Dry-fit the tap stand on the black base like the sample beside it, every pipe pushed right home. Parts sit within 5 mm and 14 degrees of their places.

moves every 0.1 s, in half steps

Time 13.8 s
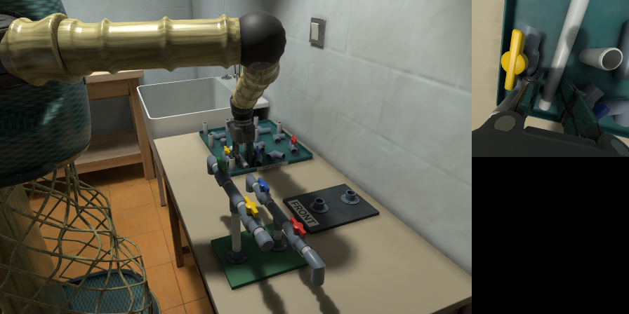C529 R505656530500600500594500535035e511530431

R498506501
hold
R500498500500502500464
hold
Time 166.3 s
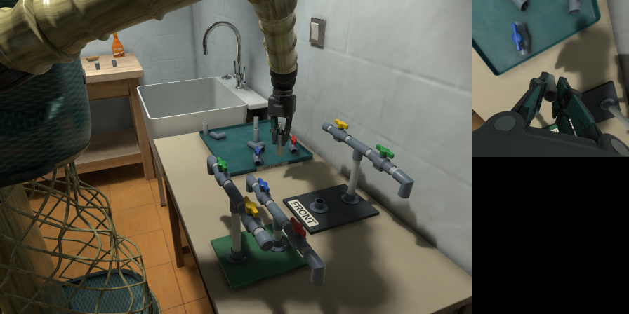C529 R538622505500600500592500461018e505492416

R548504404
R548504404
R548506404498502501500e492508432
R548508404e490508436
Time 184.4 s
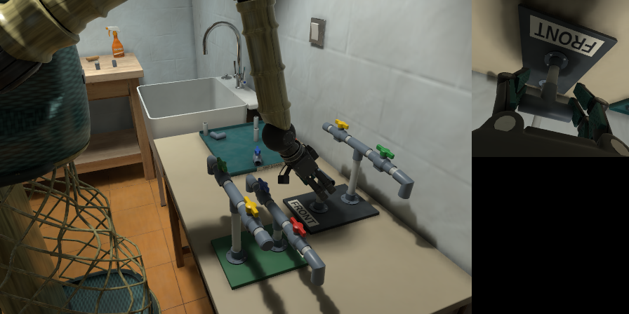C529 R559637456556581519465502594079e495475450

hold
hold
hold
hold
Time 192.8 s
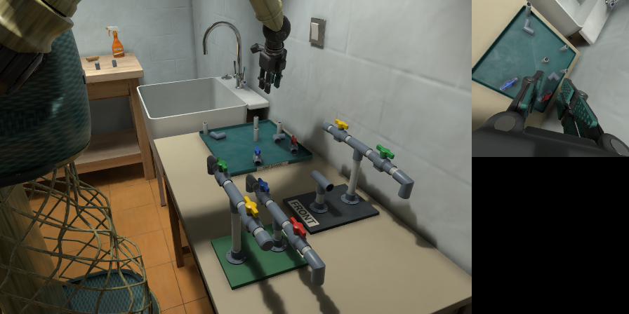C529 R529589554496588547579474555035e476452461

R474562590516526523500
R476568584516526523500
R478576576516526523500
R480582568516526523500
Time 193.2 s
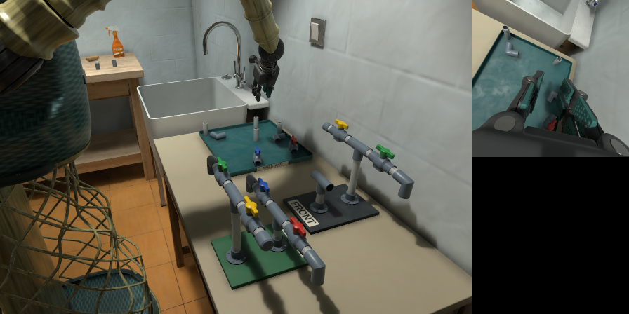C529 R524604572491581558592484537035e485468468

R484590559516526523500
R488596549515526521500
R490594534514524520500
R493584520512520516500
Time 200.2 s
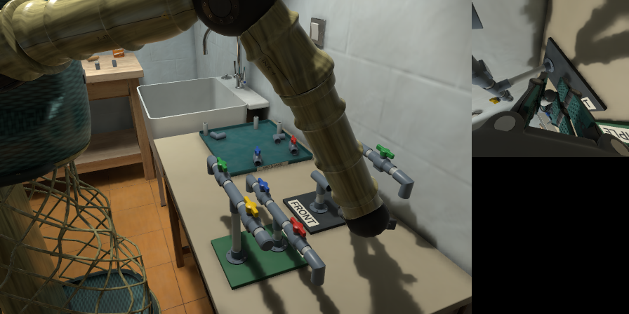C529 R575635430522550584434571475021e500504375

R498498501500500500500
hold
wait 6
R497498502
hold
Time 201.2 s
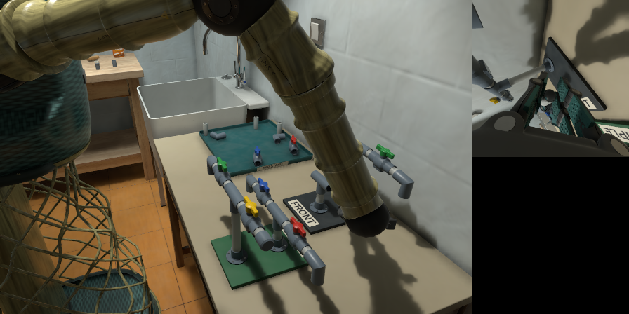C529 R575635430522550584434571475021e500504375

hold
hold
R491498505
R483498510
R480498514
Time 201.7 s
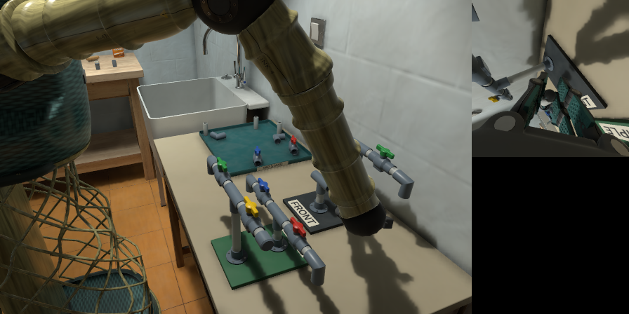C529 R573635431522550584434571475021e499503374

R486498515
R490498515
R494498513
R494498513
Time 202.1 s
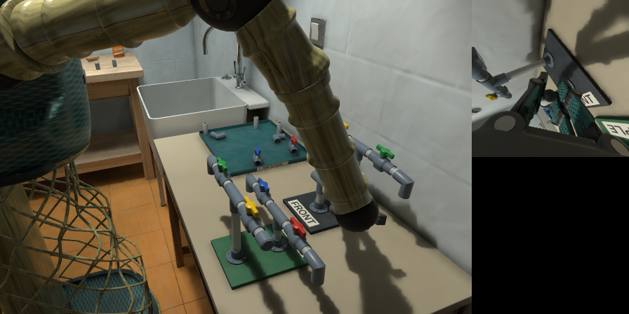C529 R571635434522550584434571475021e499502374

R494500510
R497500507
hold
hold
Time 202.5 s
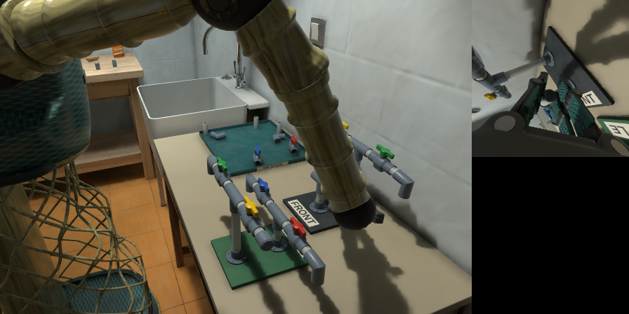C529 R571635435522550584434571475021e499502375

R498498501
hold
hold
hold
R499498505500498500500
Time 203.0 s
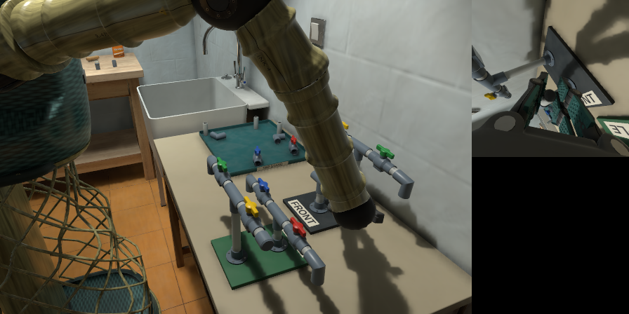C529 R571635435522550584434571475021e499502375

R497496511497496499500
R493496516
R491498520497500499500
R490498518
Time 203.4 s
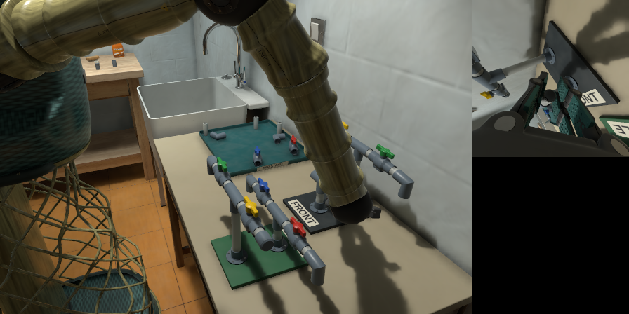C529 R569635439521552583434570473021e499501376

R493498516497502499500
R496498512497500499500
R496498512497498499500
R496498512497498499500
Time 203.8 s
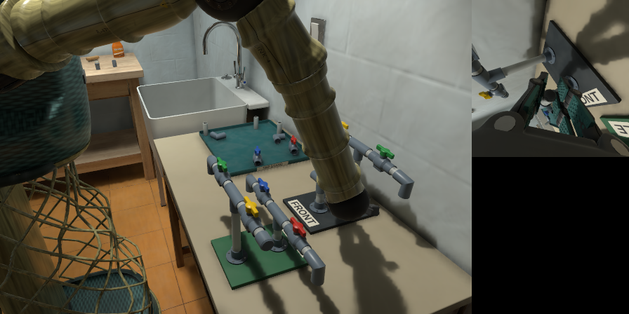C529 R569634439522553582435570472021e499499376

R494498513
hold
hold
R496498512500498500500
hold
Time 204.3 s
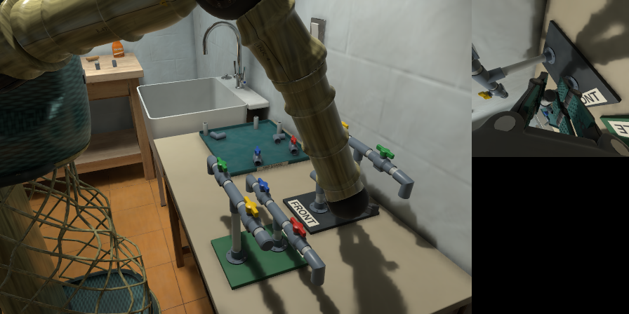C529 R569634440522554581435570471021e499498377

hold
R496500512502496499500
R496502512503494501500
R496502512507496503500
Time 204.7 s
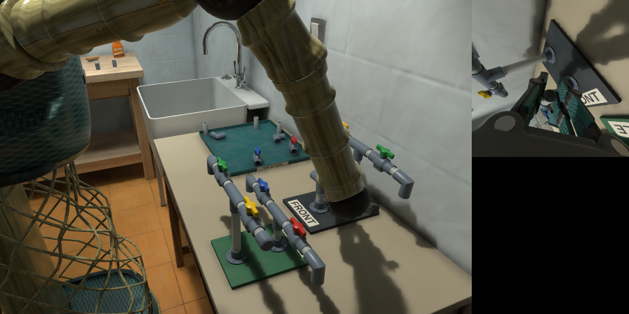C529 R569634440521553582435570471021e499499377

R496502512507500503500
R494500510504506502500
R494500510500508500500
R496498512496504498500
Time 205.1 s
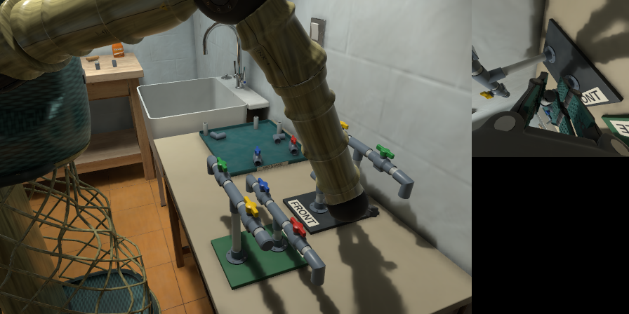C529 R568634440522552583434570474021e499500375

R499500510493498497500
hold
R499500503500498500500
hold
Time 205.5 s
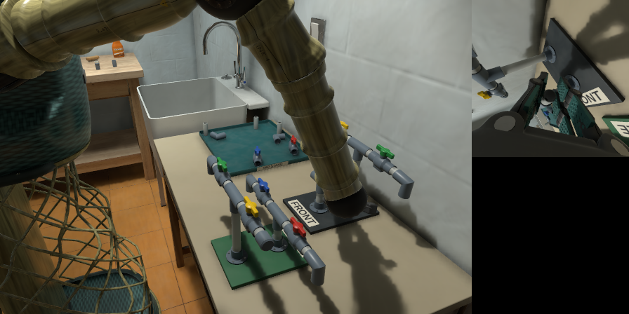C529 R568634441522553582435570472021e499499376

hold
hold
R498500501503498501500
R500502500505498501500
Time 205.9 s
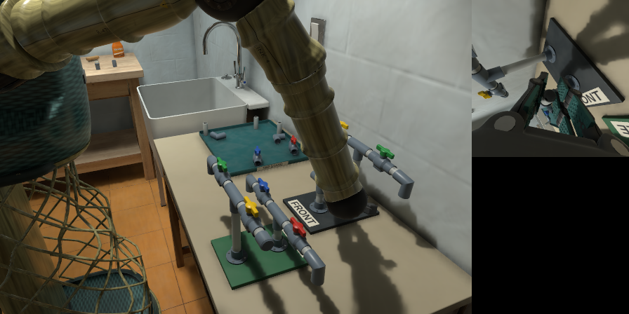C529 R568634441521552582435570472021e499500376

R500504500507500503500
R500504500507500503515
R498502501507500503500
R499500503505500501500
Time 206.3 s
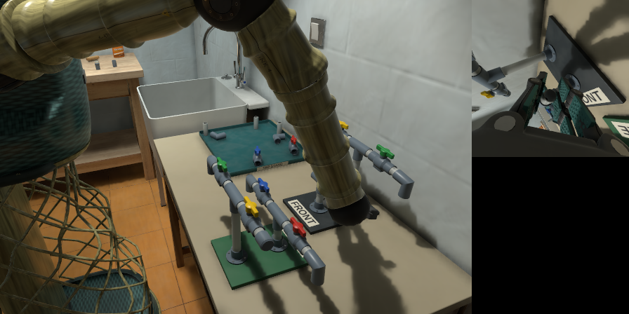C529 R568635440520549585433570476033e500503376

hold
R500500500
hold
hold
hold
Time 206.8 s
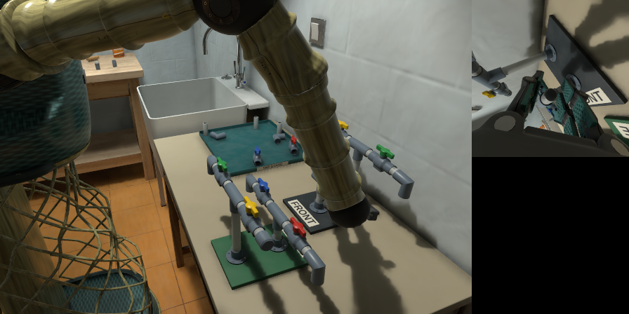C529 R569635441520548586433570477036e500503375

R493488481
R488472465
R485448467497504499500
R482430485493510500500
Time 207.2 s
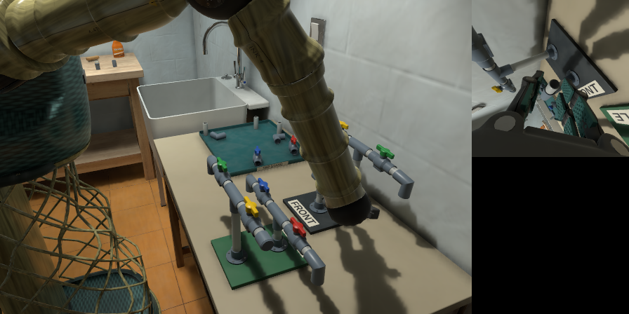C529 R566628434522549584433570477036e496498371

R475424520488518503500
R462428553483524503511e457404495
R454448579480526505500
R451470585482526509500
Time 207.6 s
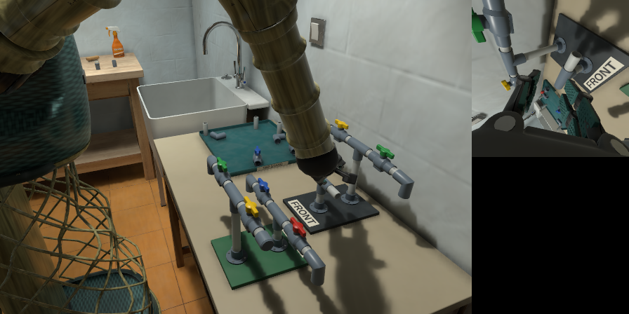C529 R560616444533558575428567481047e488480368

R460490573485520509500
R472498554489514509500e499496503
R478502548491510508500e514472555
R475502552491510505500e522446611
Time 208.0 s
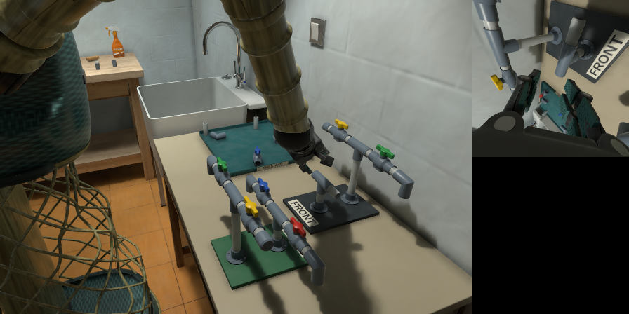C529 R552615458538567564421560485047e487476371

R473502560490512506500e522436645
R471504564487514510500e515440659
R469506565486514511500e508446665
R468512568485516514500e500456672
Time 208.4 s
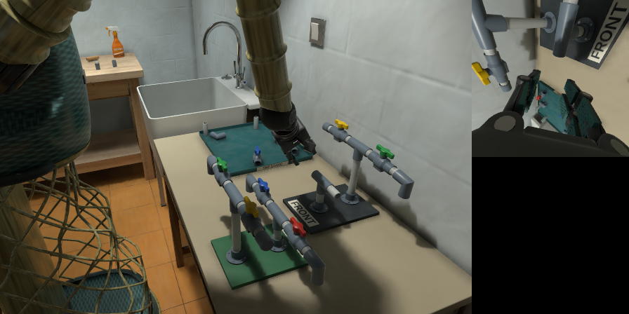C529 R546616472539575553416553487047e490463403

R465516574483516515500
R461518584481516516500
R459522592479516519500
R457524596478516522500
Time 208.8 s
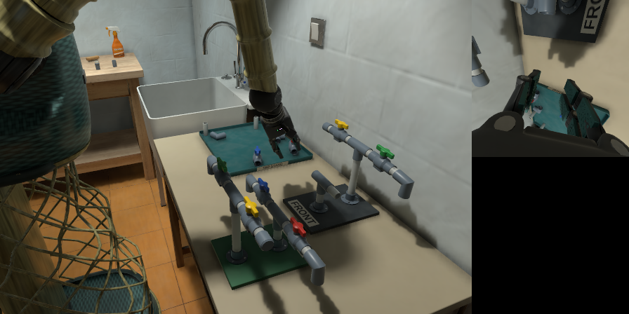C529 R538621490534586537408539492047e487458439

R457528596477516523500e468504645
R457530596478514525500e472514624
R457532596478514525500e482528595
R458536597476514526500e493540579
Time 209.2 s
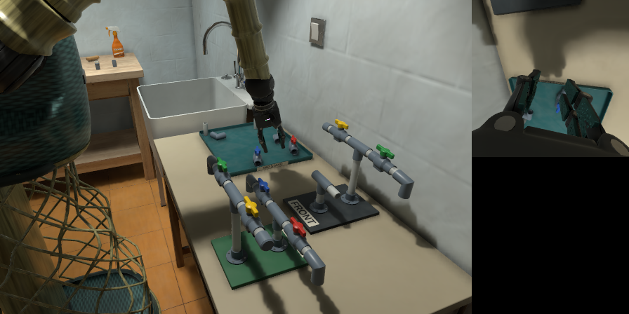C529 R530626508523595521403524496047e482461465

R455540597477512528500e504550565
R462540588478508525500e518560545
R466540576480508521500e520564537
R475538559485506518500e515558533
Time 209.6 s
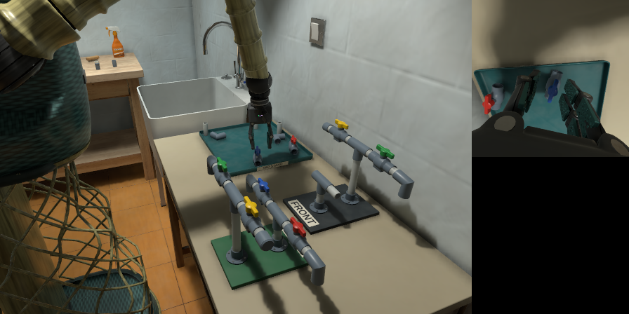C529 R521636528504600502400503502047e484473477

R481532539493504511500e509546527
R490522522496502505500e505526516
R495510508e502512508
Re501502502
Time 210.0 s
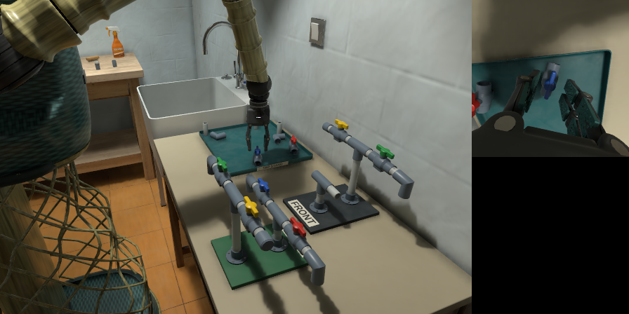C529 R519640533500600499400500503047e485480482

hold
R500500500
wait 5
R502500499
hold
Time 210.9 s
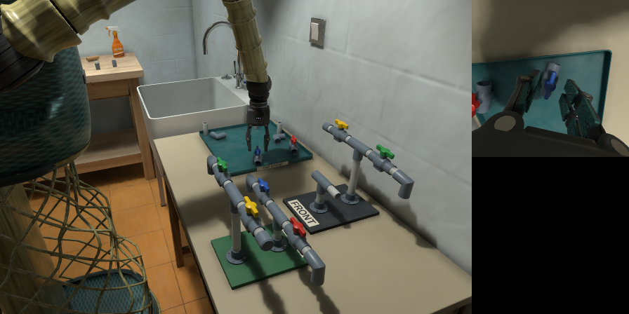C529 R519640532500600499400500503047e485480482

hold
hold
R499522503502498499500
R500546504
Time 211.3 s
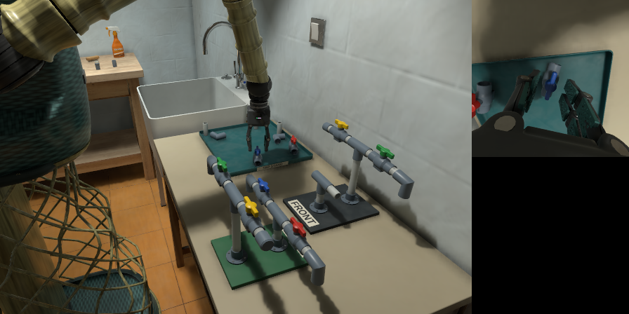C529 R520642533500600500400500503047e485481482

R499556503503498501500
R501550502e515540502
R500542500e517538497
R500532500e512530500
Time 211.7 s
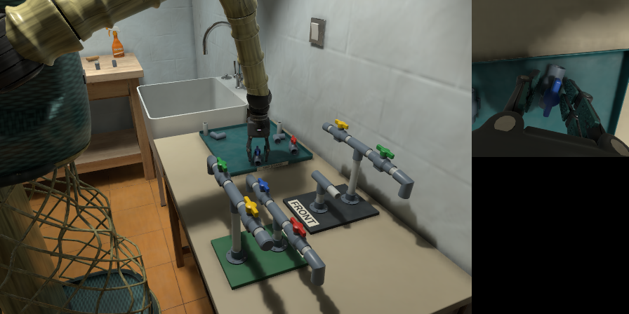C529 R520653533500600501400499502047e489491483

R500518500e505516501
Re501504502
R498500501
R498500501499500498460
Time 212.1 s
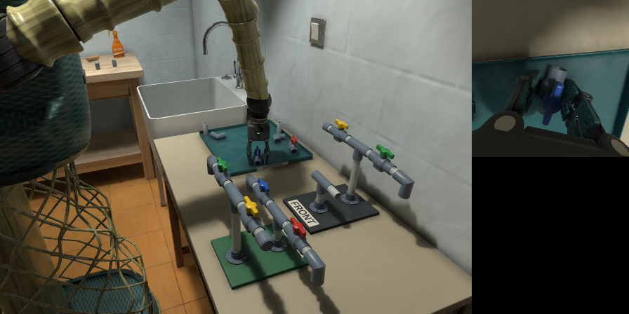C529 R520655533500600501400500502047e490493483

R500500500499500498460
R500500500500500500460
R500500500500500500490
R499500498500500500490
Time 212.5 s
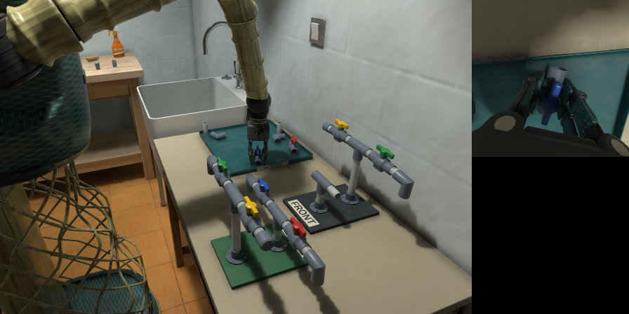C529 R520655533500600501400500502033e489492484

R500498500500500500490
R500498500
hold
hold
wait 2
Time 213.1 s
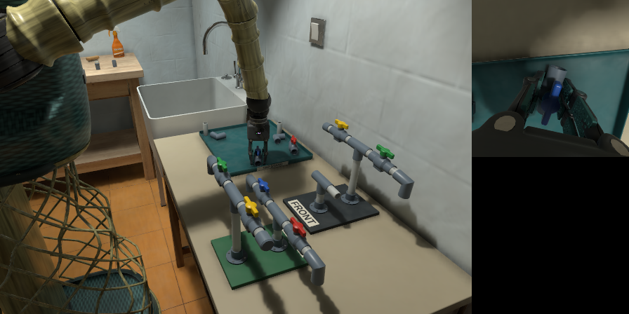C529 R520655533500600501400500502033e489492484

R500476500
R502452496
R513434476500498500500
R521434450501496502500
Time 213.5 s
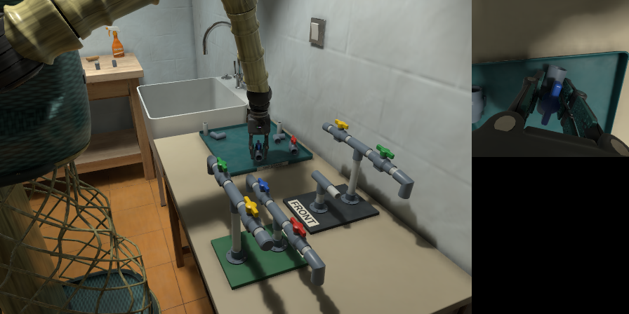C529 R521647531501600500400501501033e489485480

R535436430503494501500
R541444417501490502500
R545448411501490502500
R545452411500492500500
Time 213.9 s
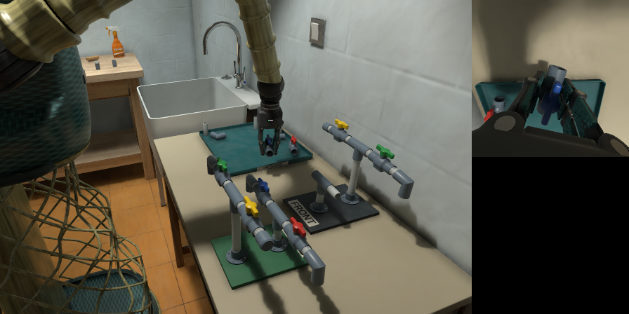C529 R529634514500600502400500495033e492475460

R545456408500492500500
R545460408500490500500
R547462407501490502500
R547464407500492500500
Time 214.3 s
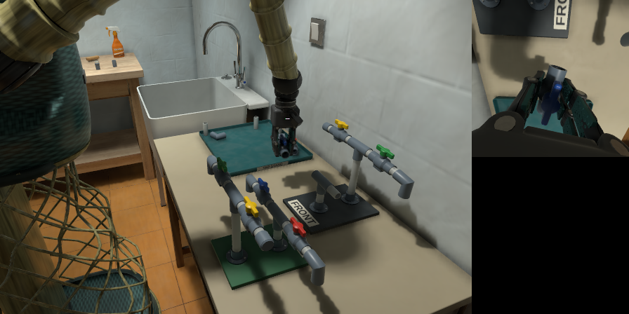C529 R539626494499600503401500488033e495470438

R546466405500492500500
R546468405500492500500
R548470404500492500500
R549474403500492500500
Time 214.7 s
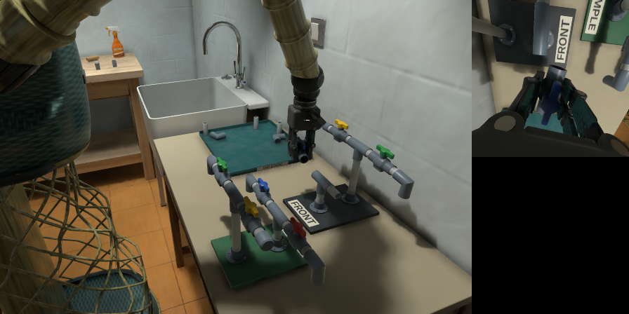C529 R549619474499600503402500482033e495469417

R549478403500492500500
R549482403502492499500
R548488404502492499500e493516422
R549492403500490500500
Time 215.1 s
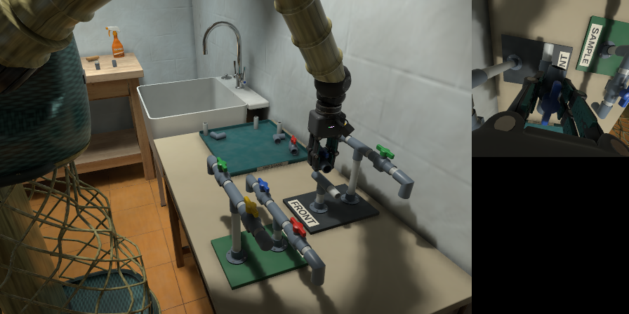C529 R560615452499600505403500476033e494472397

R549504403500490500500
R549516403500492500500
R544538413500492500500
R540556427499492498500
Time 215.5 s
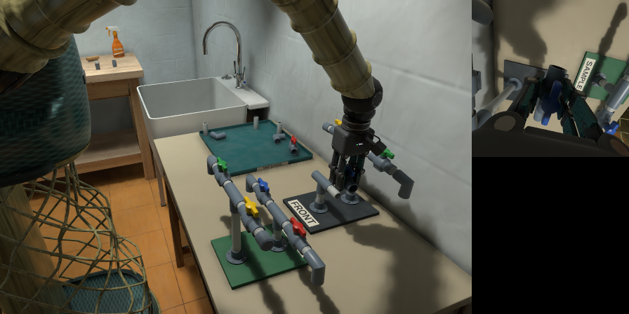C529 R569617434498600505404500470033e495481383

R525572452497494499500
R514572477499494498500
R503560493
R497540499
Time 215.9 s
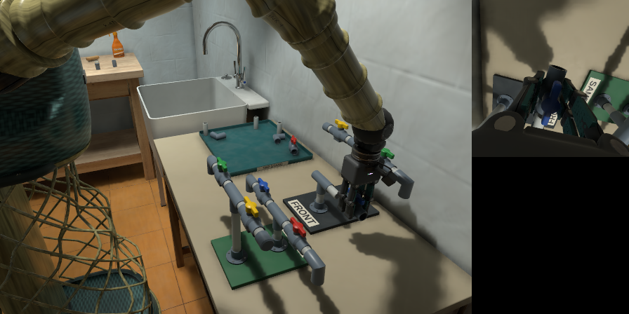C529 R574633425498600504406499465033e499493381

R498516504500500500500
R499502505
hold
hold
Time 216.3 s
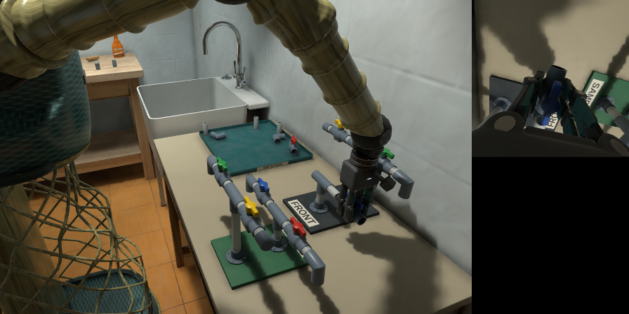C529 R574636425498600504406500465033e499494382

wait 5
R498498501
R497498502
hold
hold
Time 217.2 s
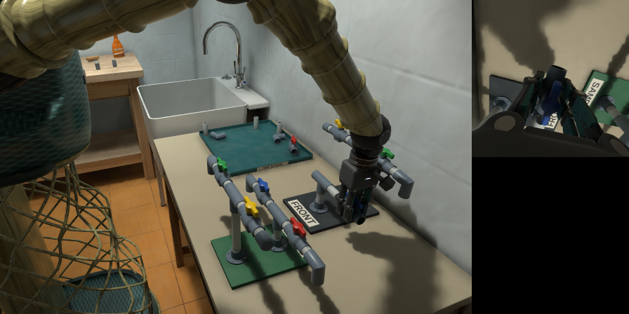C529 R573636425498600504406500465033e499494382

hold
R496492509
R490486518499502498500
R489488521
R491494520
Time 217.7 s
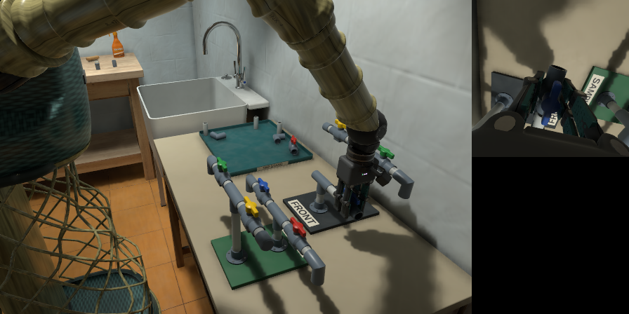C529 R572634428499600504406500466033e499492384

R494498517
R497500514
R497500507
R498498504
